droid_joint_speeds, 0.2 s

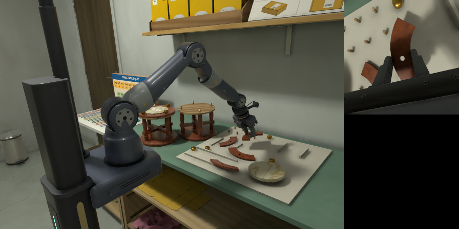R joints 15 65 63 5 24 -9, 709 -164 78, 46 -9 -88, -18 -98 0, 38. Torso joints 574. Base. Camera -372 -745 583, 65 70 -31, 72 -69 -7

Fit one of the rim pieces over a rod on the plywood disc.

[-0.38, -0.44, 0.20, -0.67, 0.23, 1.14, 0.75, 0.000, 0.000, 0.000, 0.00]
